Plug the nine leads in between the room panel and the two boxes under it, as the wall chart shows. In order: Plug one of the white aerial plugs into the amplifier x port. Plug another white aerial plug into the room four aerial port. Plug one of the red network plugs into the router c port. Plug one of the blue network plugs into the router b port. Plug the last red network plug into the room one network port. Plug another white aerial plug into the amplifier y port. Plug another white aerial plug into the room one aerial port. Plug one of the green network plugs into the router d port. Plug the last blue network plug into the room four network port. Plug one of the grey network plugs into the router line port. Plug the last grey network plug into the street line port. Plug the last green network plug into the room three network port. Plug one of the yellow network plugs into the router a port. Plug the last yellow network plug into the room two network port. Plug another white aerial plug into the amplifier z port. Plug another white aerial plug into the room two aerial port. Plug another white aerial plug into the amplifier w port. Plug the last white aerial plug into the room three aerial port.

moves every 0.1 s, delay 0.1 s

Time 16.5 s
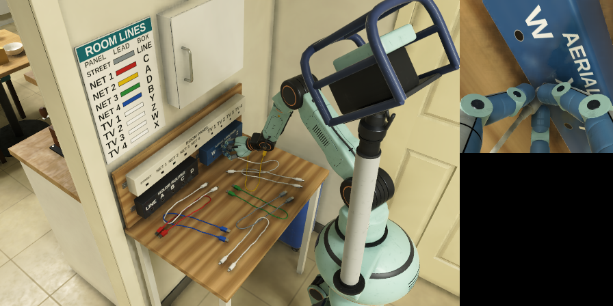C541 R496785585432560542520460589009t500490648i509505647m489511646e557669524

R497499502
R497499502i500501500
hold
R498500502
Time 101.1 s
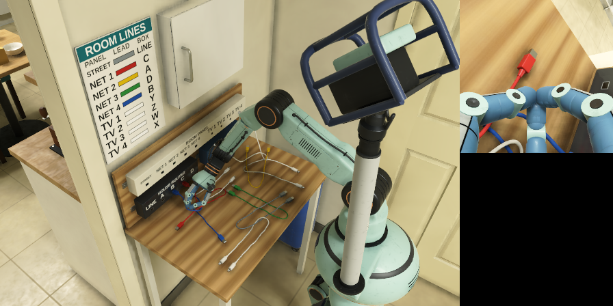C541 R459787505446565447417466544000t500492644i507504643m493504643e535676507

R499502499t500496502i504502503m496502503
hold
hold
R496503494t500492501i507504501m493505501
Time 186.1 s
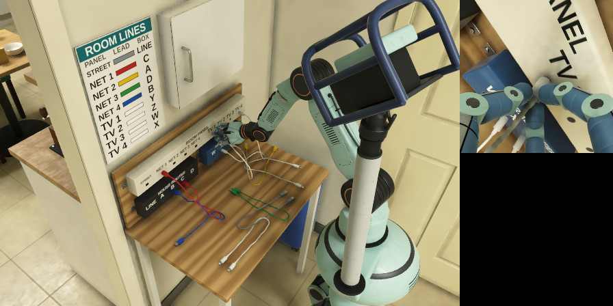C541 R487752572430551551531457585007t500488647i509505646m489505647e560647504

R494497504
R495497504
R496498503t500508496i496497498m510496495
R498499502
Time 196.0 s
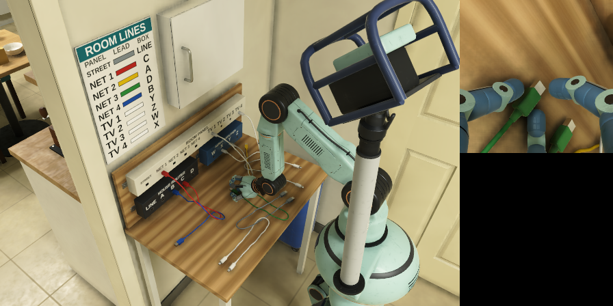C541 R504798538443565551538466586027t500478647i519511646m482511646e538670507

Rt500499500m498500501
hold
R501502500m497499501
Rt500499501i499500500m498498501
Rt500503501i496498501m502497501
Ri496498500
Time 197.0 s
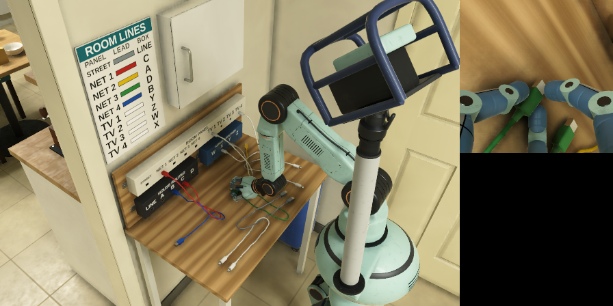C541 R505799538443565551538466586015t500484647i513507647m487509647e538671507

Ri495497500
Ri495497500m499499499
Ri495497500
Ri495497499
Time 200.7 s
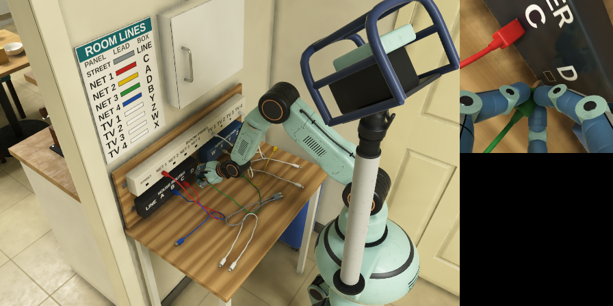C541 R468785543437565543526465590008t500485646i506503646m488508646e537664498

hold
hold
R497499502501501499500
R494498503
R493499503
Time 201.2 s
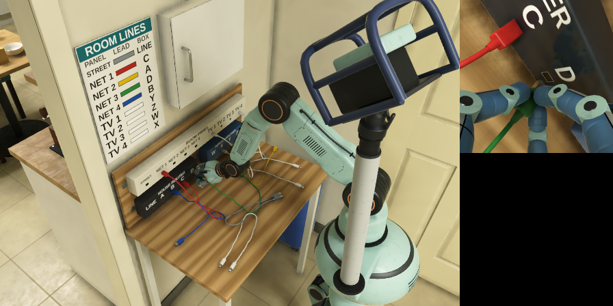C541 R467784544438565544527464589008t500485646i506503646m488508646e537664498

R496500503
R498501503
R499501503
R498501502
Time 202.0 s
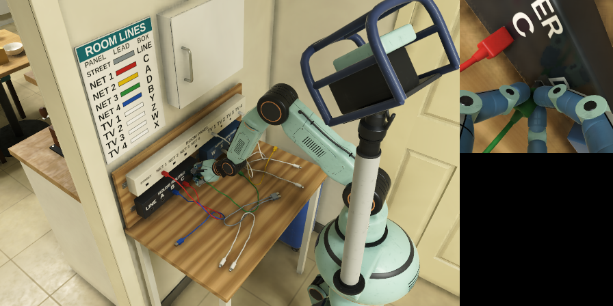C541 R464784546438565544527464589008t500485646i505503645m488508646e536665498

Rt500510495i493495496m510492494
Rt500511494i492494495m511491493
hold
hold
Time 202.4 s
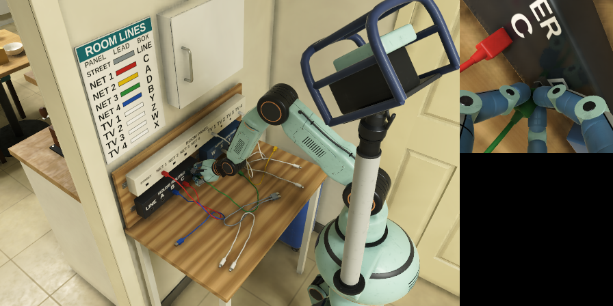C541 R464784546438565544527464589007t500485645i505502646m488508646e536665498

R498501502t500510495
R496501503
R496502504
R496502503
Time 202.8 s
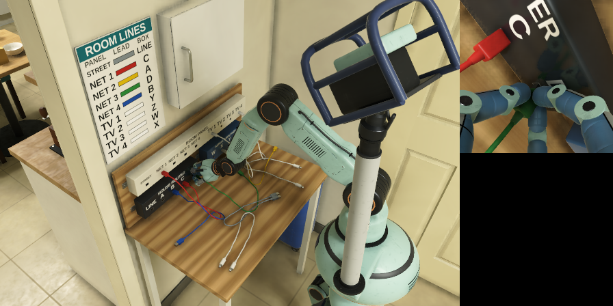C541 R464784546438565544527464589007t500485645i505502645m488508645e536666498

hold
Ri493496496
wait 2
R499501501t500505498i497498498m506495497
R501501500t500499500i500499500m501500500
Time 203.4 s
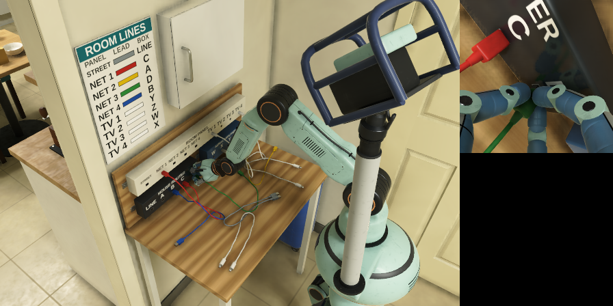C541 R464785546438565544527464589007t500485645i505502645m488508645e536666499

R503502498502500502500t500498500i502501500m498501500
R506503496505500505500t500496500i503502500m496502500
R508504493507500507500i503502500
R509503493507500507500i501501499
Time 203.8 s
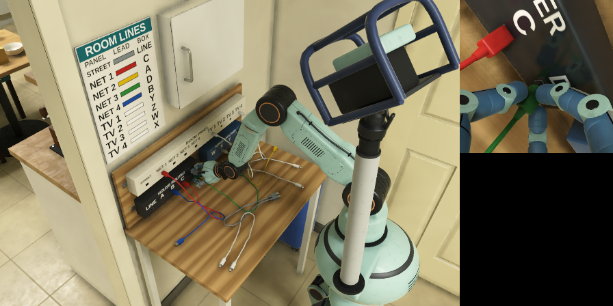C541 R465785545435560547528461588014t500482646i508504646m486510646e535667499

R507502495506499506500t500501500m499500500
R505502496505499504500t500502500i504502500
Rt500501500i507505500
hold
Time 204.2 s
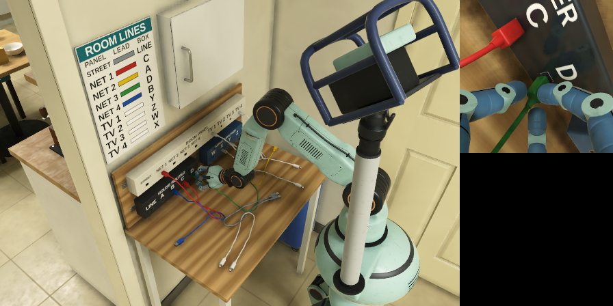C541 R468786543431551551531457585016t500482645i510505645m484510646e533670499

Rt500499501i506504501m499500501
Rt500498501
Rt500503501i498499501m503498501
R501500500m504497500
Rt500505500i496498500m504497500
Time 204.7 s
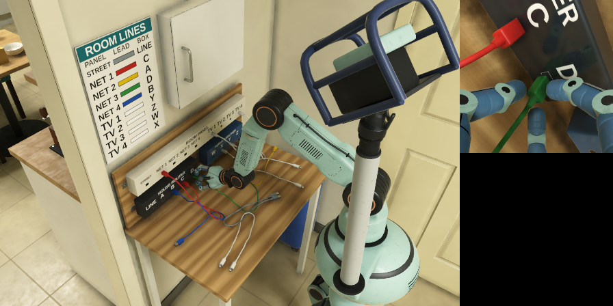C541 R468786543431551551531456585022t500481646i517509646m484510647e533670499

Rt500505500i496498500m505497500
Rt500505500i496498500m504497500
Rt500505500i496498500m505497500
Rt500500499i496497500m501499500
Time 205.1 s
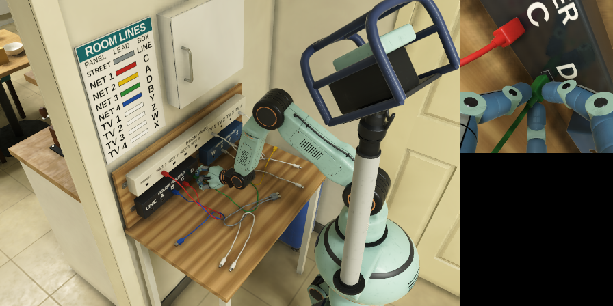C541 R468786543431551551531456585010t500487647i511507647m489506647e533670499

Rt500499499i496497500
Ri496497500m500500499
Rt500501500i499499499m504498498
Rt500506498i493496495m510495495
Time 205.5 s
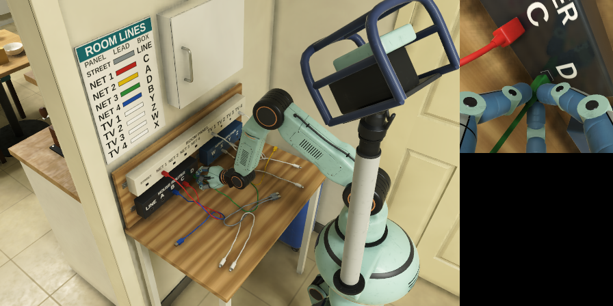C541 R468786543431551551531456585008t500487646i508504647m489506647e533670499

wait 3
Ri494497497
R499500500
R498499501
R497499501
R496499502500500501500
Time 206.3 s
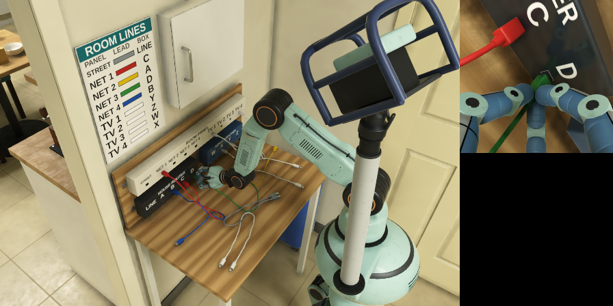C541 R468786543431551551531456585005t500488646i507503646m490505647e533670499

R495499503
R493498505
R492498506
R492499506
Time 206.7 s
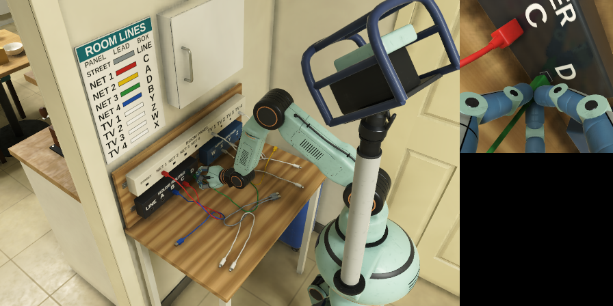C541 R467785543431551551531457585005t500488646i506503645m489504647e533670499

R492499506
R492499506
R494498504
R494497504
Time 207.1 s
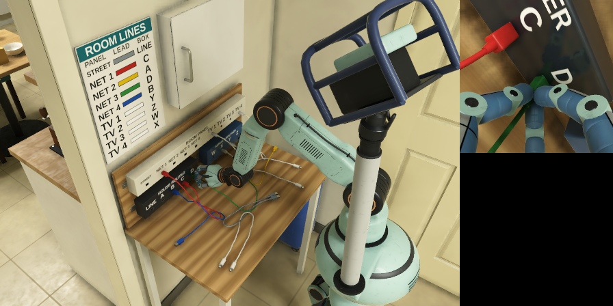C541 R466785544431551551531457585005t500488646i506503645m489504647e533670499

R496498503
R497500502
R499501500
R501500499
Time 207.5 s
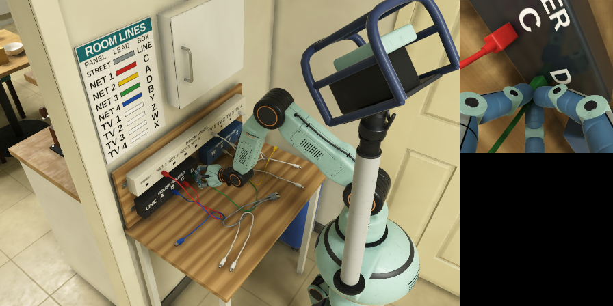C541 R466785544431551551531457585004t500488646i505503645m489504647e533670499

hold
Rt500505498m510495495
R500500500t500506497i494497496m512495494
Rt500507496m513494493
Ri493496495
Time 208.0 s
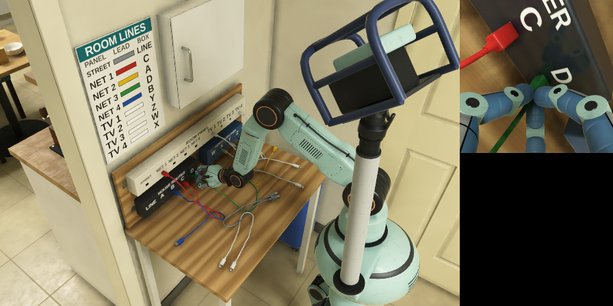C541 R467785544430550551531457585004t500489646i505503645m489505647e533670499

Rt500503498i498499498m508497495
Rt500495500i507504501m499502498
Rt500490501i513508502m493505499
Rt500489501i514508502m491506500
hold
Rt500497500m496503501
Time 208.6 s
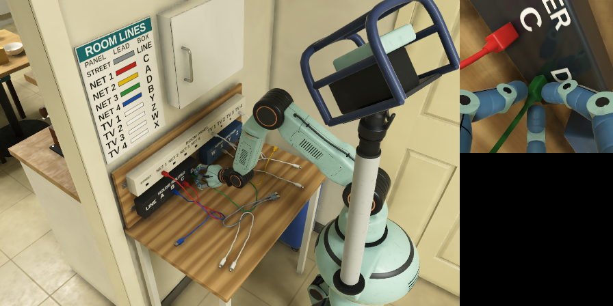C541 R467785544430550551531457585024t500479647i516510646m483510646e533670499

Ri501501500m499501500
Rt500501500
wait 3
R500499500
R502494499
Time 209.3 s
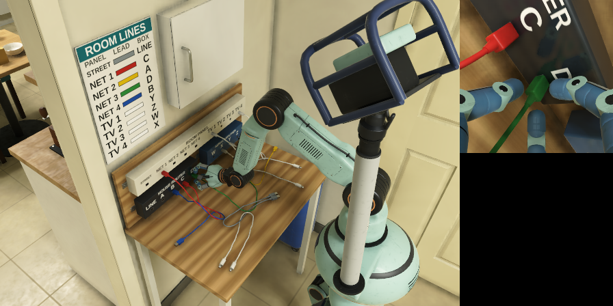C541 R467785544430550551531457585028t500478647i519511646m481511647e533670499

R504489497
R506484495500496501500
R507481493499492501500
R508478491498488501500
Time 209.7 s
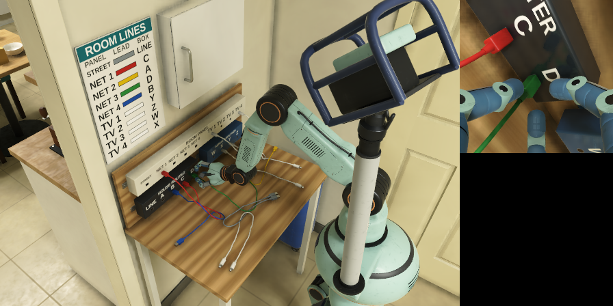C541 R469778542427550547527457586028t500478647i519511646m481511647e538664499

R508479488498484502500
R507482486498482502500
R506487485498482501500
R505492484498482500500
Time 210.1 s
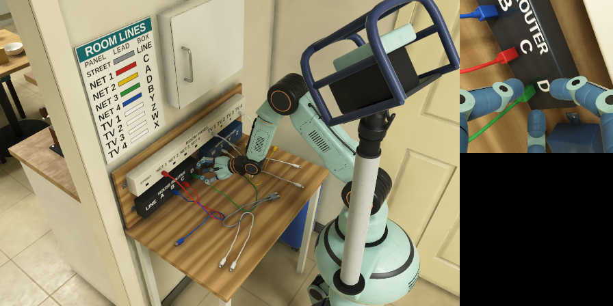C541 R472770535417549526505460592028t500478647i519511646m481511647e546657501

R503495484498482499500
R502497484498481498500
R502499485498481498500
R502499484499481498500
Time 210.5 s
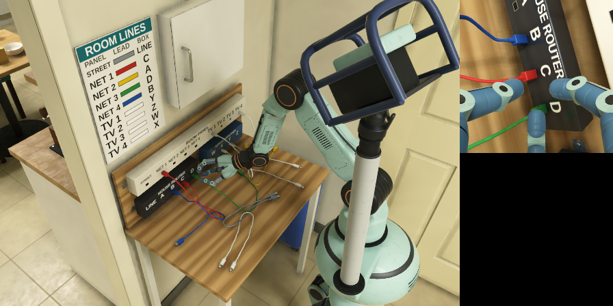C541 R473769527414552502480463591028t500478647i519511646m481511647e550655504

R502499485500482498500
R501499484501481497500
R501499485501482497500
R501499485502482496500
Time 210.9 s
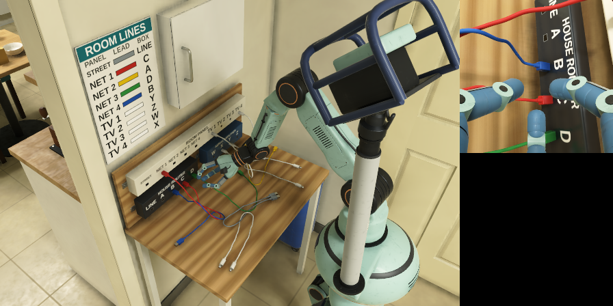C541 R474768520419555480455463581028t500478647i519511646m481511647e551655506

R501499484503482496500
R501499483503483496500
R500499483503484496500
R498502482504483496500
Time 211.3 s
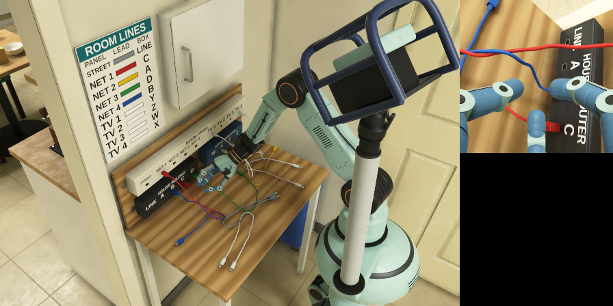C541 R475768513428560465436463567028t500478647i519511646m481511647e551655505

R495506480504484496500
R489514474502486497500
R483521468499489498500
R479527466498491498500
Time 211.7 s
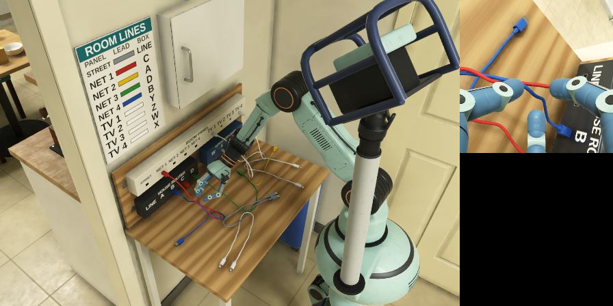C541 R472773503441565453421464550028t500478647i519511646m481511647e547657503

R477529468498492499500
R478527472499493500500
R482522478499495500500
R487517484500496500500m500498500
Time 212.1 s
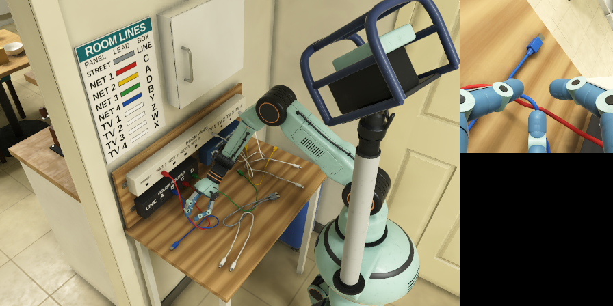C541 R462785489448565444415466540029t500478647i519511646m481512647e534670500

R491512490500497501500
R495505495
hold
R500500500m500499500
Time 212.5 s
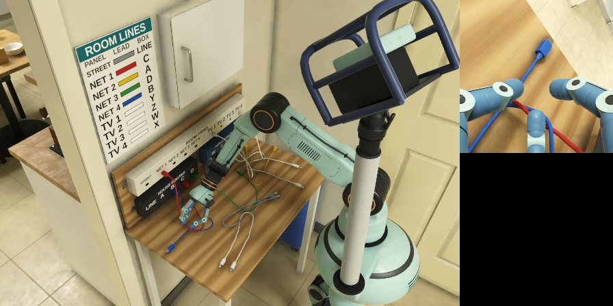C541 R459788486449564443414466538028t500478647i519511646m481511647e531674499

hold
R500499500
R500492500500499500500
R497485500500497500500
R488485500500493500500m500501500
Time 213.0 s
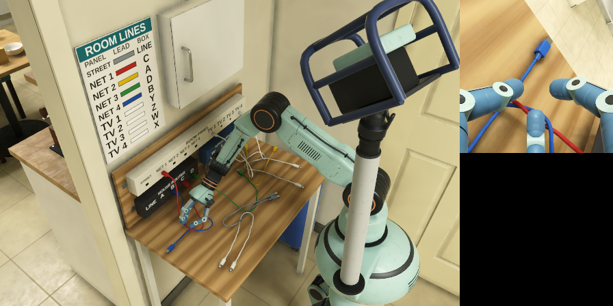C541 R459787486449564443414466537028t500478647i519511646m481510647e532673499

R480490500500490500500
R479503493500489499500
R483514486500490499500
R487515485500493500500
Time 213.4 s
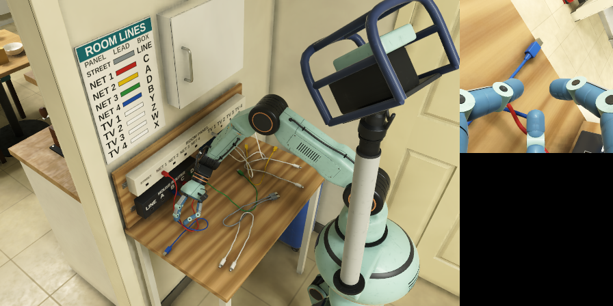C541 R453784484458565437409466526028t500478647i519511646m481511647e529676498

R492511488
R496506494500499501500
hold
hold
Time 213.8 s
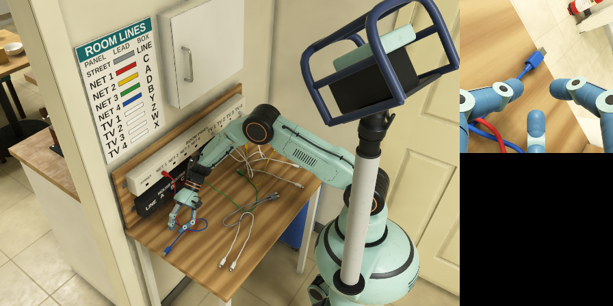C541 R449789479462565434408466519028t500478647i519511646m481511647e525683496

Rm500501500
R500500499
R496503491
R493506483
R491507480
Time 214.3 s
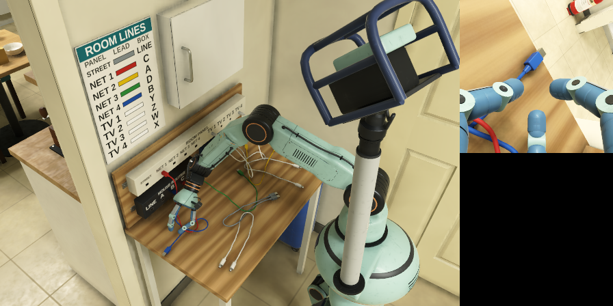C541 R448789477462565434408466519028t500478647i519511646m481512647e524684494

R491507479499500500500m500499500
R492508479
R492508481500499500500
R494510487
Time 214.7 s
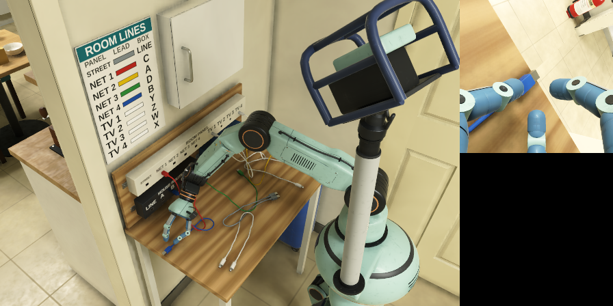C541 R444792469462564433408466519028t500478647i519511646m481511647e521686491

R496513492
R497511496
R499508499
R500506500
